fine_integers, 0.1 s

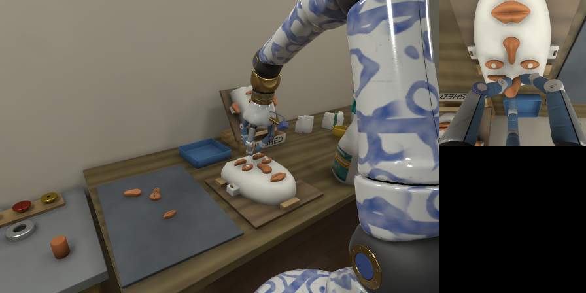R 487 -220 111, 13 -5 -99, 61 79 4, 31, tips 0 -10 147, 20 12 146, -32 19 146. Base. Camera 43 309 431, 68 -60 -42, -66 -75 1
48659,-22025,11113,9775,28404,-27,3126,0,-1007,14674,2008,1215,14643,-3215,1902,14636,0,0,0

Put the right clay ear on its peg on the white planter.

46444,-27544,11313,6693,29968,-276,1620,0,-669,14506,1623,940,14488,-2918,1657,14594,-2,-7,-1
